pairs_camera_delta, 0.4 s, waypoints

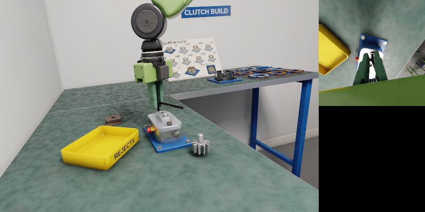R -7 7 638, 7 95 29, 71 -25 66, 14. Base. Camera 260, -8 -95 -29

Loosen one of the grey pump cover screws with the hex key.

position x=+17 y=-1 z=-16 rotation rx=-0.3 ry=-3.8 rz=-1.1 | base forward=+0 left=+0 turn_left=+0.0
